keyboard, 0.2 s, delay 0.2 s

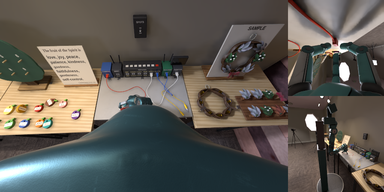R -147 678 235, -72 68 -10, -23 -37 -90, 29, tips 0 -24 152, 19 11 151, -19 11 151. Base. Head 1 64. Camera 717, 0 90 44, 100 0 0

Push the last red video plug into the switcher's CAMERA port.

> z5
